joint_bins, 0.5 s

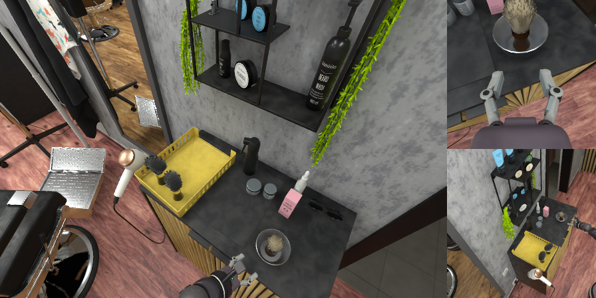R joints -36 55 57 0 -30 -1, 663 452 73, 70 52 -50, 60 -80 1, 49. Torso joints 605. Camera 593 309 775, -1 64 -77, 100 3 1

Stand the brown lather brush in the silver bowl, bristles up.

done
